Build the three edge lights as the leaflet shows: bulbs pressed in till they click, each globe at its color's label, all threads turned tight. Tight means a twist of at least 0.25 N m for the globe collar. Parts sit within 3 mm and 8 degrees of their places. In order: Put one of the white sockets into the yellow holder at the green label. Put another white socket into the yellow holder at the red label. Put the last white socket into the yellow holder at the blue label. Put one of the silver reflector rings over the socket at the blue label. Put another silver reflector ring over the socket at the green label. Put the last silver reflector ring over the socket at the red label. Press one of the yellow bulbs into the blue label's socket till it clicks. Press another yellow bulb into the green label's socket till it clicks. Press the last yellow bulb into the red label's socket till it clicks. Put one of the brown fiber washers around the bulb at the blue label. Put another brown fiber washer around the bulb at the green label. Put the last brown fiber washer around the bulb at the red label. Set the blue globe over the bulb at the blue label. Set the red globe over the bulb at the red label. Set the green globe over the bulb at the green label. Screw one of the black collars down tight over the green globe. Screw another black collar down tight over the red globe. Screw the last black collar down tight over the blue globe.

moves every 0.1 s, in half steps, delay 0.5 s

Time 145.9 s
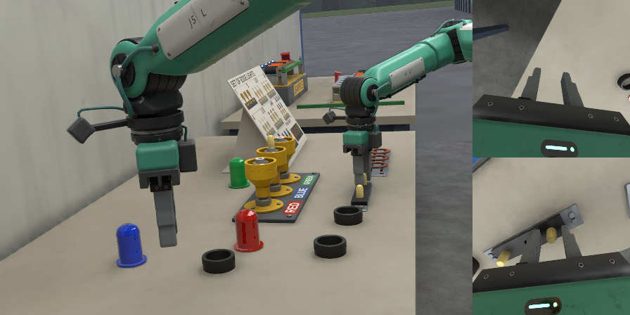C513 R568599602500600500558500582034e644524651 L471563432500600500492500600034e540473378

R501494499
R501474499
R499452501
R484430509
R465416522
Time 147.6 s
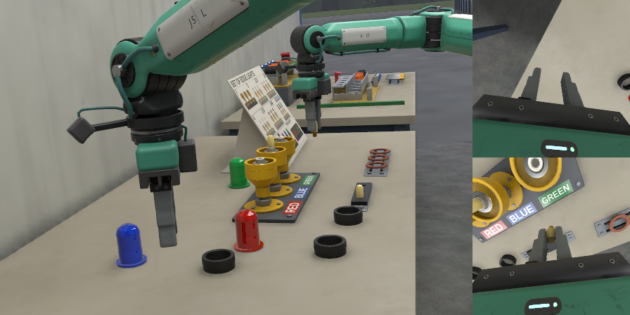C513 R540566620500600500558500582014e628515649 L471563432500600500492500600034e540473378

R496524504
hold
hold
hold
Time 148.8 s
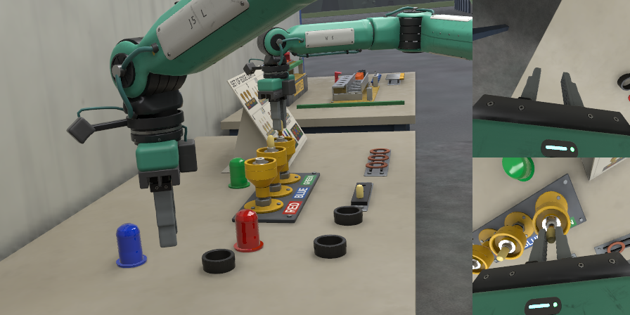C513 R522567631500600500558500582014e614514645 L471563432500600500492500600034e540473378

R503516497
R503524497
R501530499
R503534500
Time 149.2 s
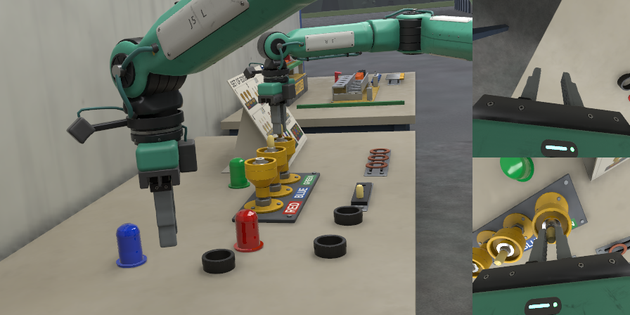C513 R522570631500600500558500582014e614515646 L471563432500600500492500600034e540473378

hold
hold
R503524497
R503514497
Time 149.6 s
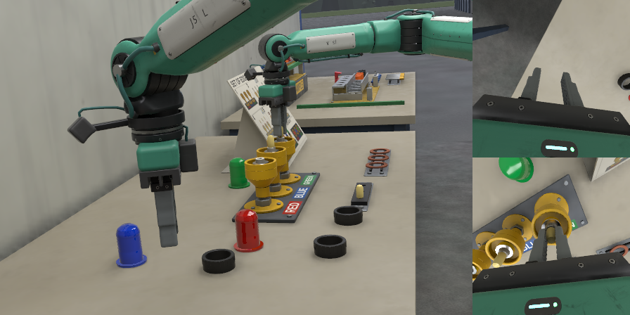C513 R522571631499600501558500582014e614516646 L471563432500600500492500600034e540473378

R503508497
R503502497
hold
hold
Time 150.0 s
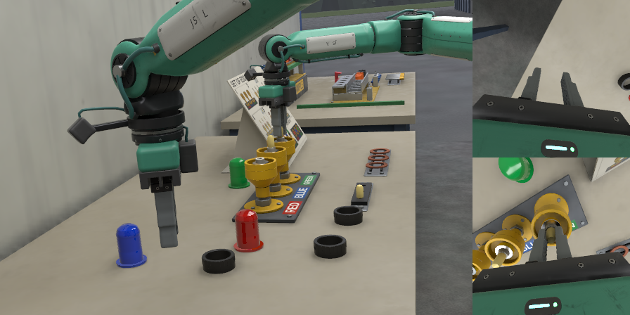C513 R522572631499600501558500582014e613516646 L471564432500600500492500600034e540473378

R501498499500500500500
hold
hold
hold
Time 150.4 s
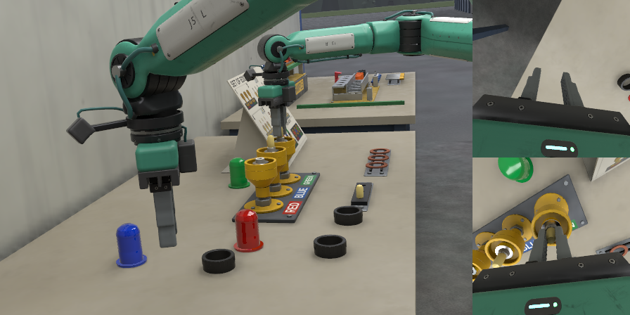C513 R522572631500600501558499582014e613516646 L471564432500600500492500600034e540473378

R503498500500500500520
hold
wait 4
R501496499
R503482497499500501500
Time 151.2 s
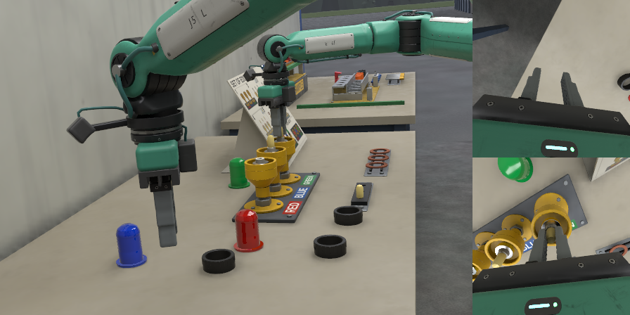C513 R522571631500600501558499582014e613516646 L471563432500600500492500600034e540473378

R504462496
R509450489
R516448479500498500500
R532460459500496500500
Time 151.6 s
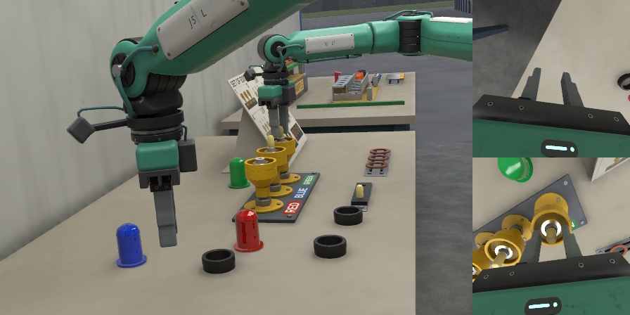C513 R522571631500600501558499582034e613516646 L471563432500600500492500600034e540473378

R549478438500496500500
R561500421500496500500
R565512414500496500500
R565522414499496499500e518504505
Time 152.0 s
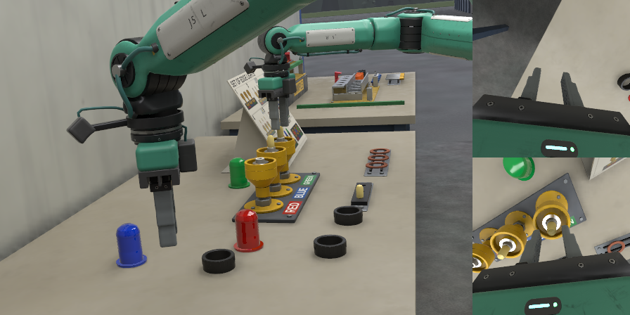C513 R522565630500600500558500582034e614514646 L471563432500600500492500600034e540473378

R565528414499496499500e514502503
R565532414499494499500
R564534416500494500500
R564540416500496500500
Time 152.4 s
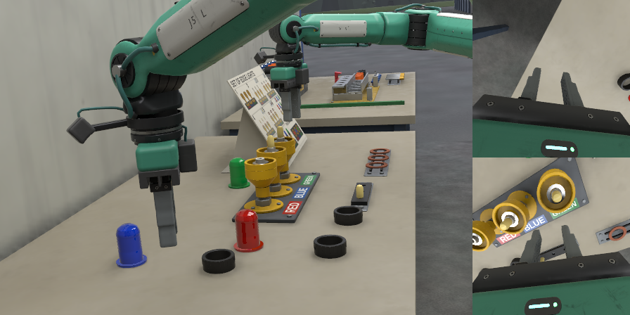C513 R531561619499600500555500583034e619513647 L471563432500600500492500600034e540473378

R561546418499496499500
R556556425499496499500
R549564435497496500500
R535562456497496500500e486518497
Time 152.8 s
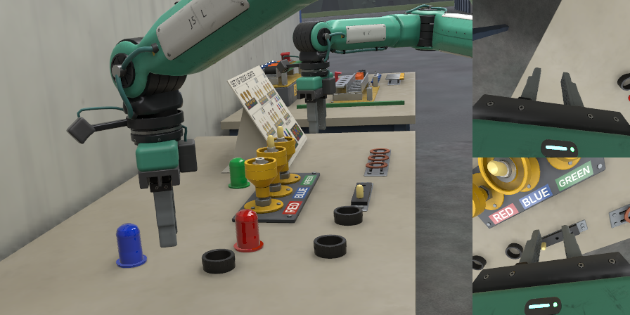C513 R544566601500600500553500585034e624514648 L471563432500600500492500600034e540473378

R521554475500496500500
R507532490500498500500
R504514496
hold
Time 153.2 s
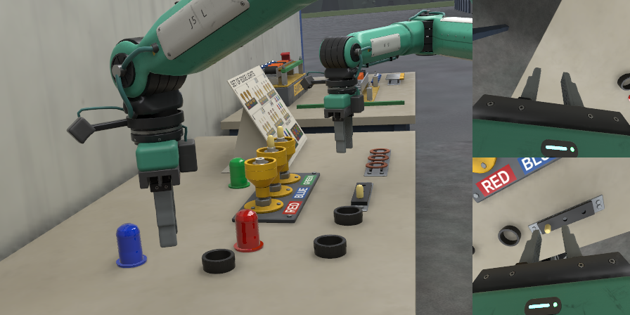C513 R556576584500600501550499587034e622517648 L471563432500600500492500600034e540473378

hold
R501514501
R501532501
R501542501
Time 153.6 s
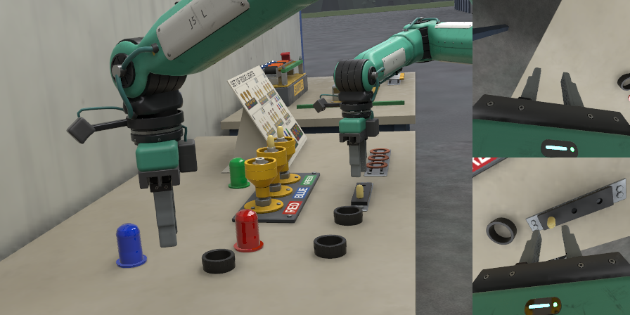C513 R561587578500600500548500588034e620521648 L471563432500600500492500600034e540473378

R501542501
R503534500
R501524499
R501512499
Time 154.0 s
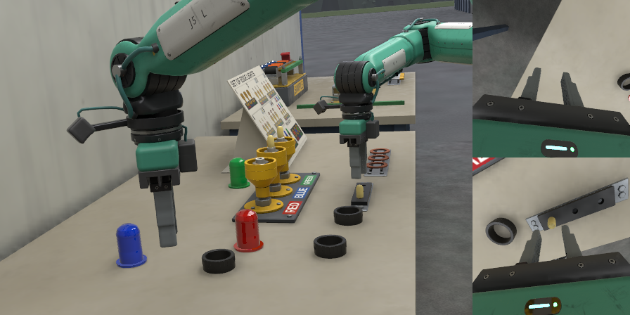C513 R561588578500600500548500588034e620522648 L471563432500600500492500600034e540473378

hold
hold
hold
R501498499500500500474
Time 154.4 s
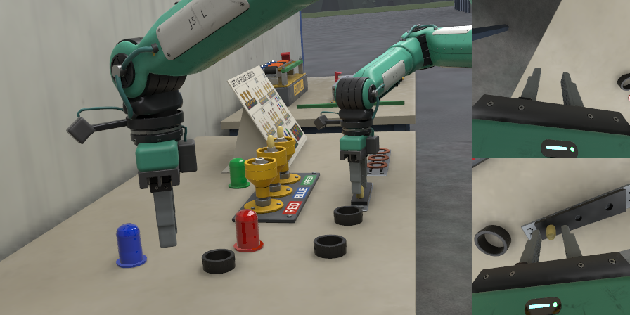C513 R561598578500600500548500588034e619526647 L471563432500600500492500600034e540473378

hold
hold
R501498501
hold
R503498500500500500494
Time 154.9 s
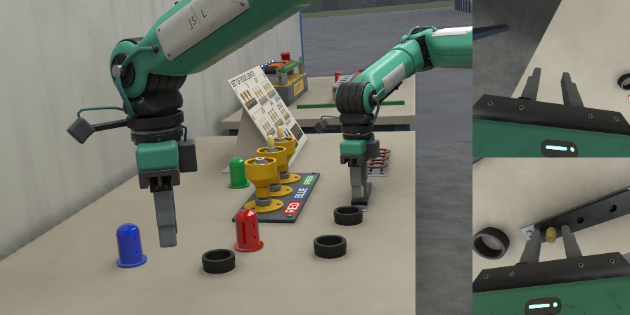C513 R561599578500600500548500588034e619526647 L471563432500600500492500600034e540473378

R501486499
R501464499
R489440500
R472422499e482464495 Le496500504
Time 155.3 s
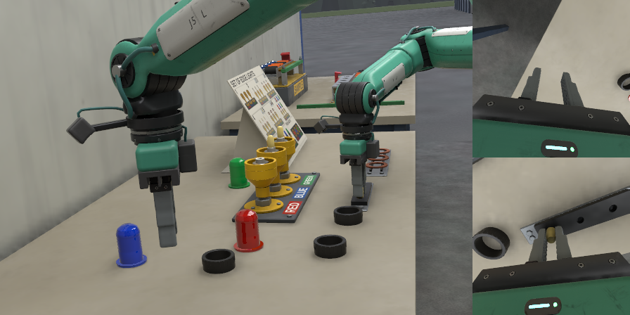C513 R560599578500600500548500588014e619526647 L471563432500600500492500600034e540473378

R448414500
R429420501
R415432500
R408438499
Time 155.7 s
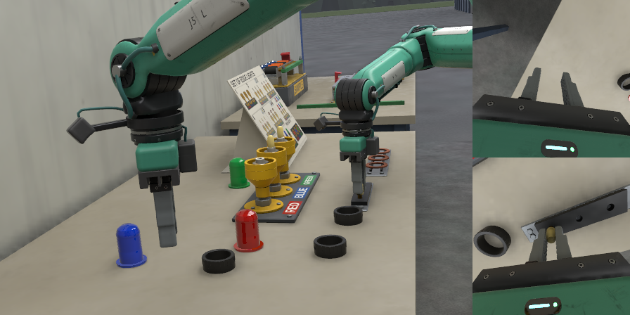C513 R560594578500600500548500588014e619524648 L471563432500600500492500600034e540473378

R405444498e432474468
R401446500e430474464
R402452501e435476463
R401458500
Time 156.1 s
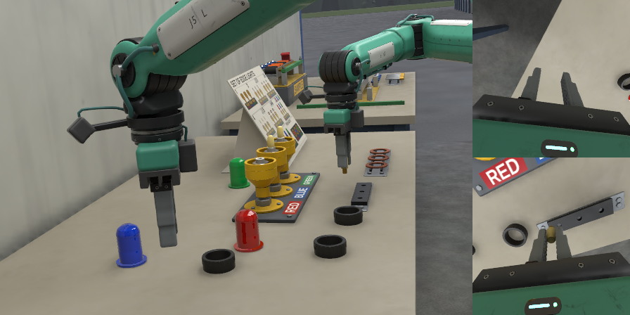C513 R548578578500600500548500588014e610517644 L471564432500600500492500600034e540473378

R407470500
R422492499
R443514501
R469532502
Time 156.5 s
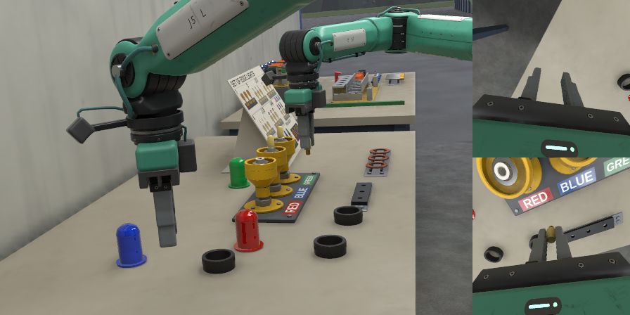C513 R530567578501600500548500588014e600512639 L471563432500600500492500600034e540473378

R489532502
hold
hold
hold
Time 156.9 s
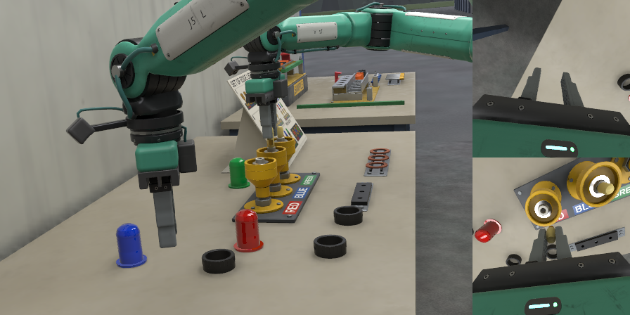C513 R511561578501600500548500588014e587510631 L471564432500600500492500600034e540473378

hold
hold
hold
hold
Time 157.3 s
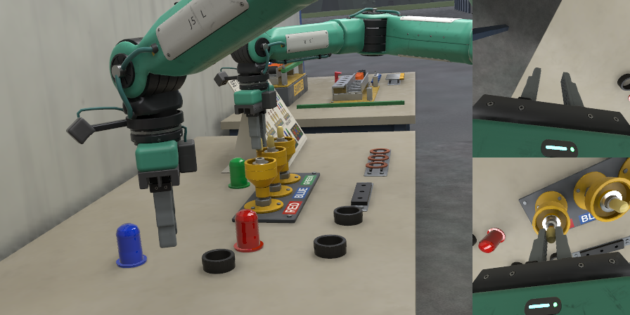C513 R506567579500600500548500588014e584512629 L471563432500600500492500600034e541473378

hold
R504502502
R504504502
R503508500
R503510500
R503514500
R503514500
R503516500
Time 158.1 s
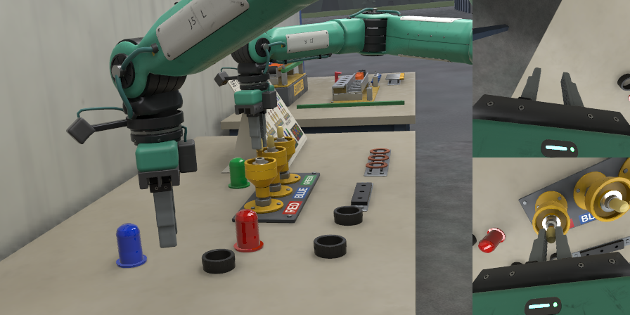C513 R506567579500600500548500588014e584512629 L471564432500600500492500600034e540473378

R503516500
R503518500
R503524500
R501530501
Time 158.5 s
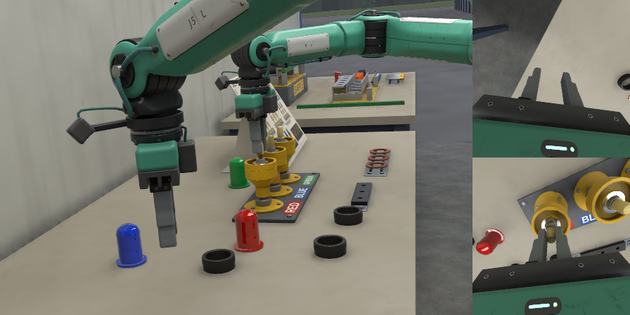C513 R506569579500600500548500588014e584514629 L471564432500600500492500600034e540473378

R501534501
hold
hold
R504520502
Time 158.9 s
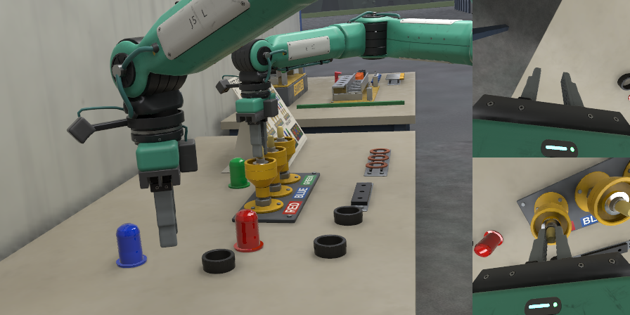C513 R506571579499600500548500588014e584515630 L471563432500600500492500600034e540473378

R504512502
R504506502
R504500502
hold
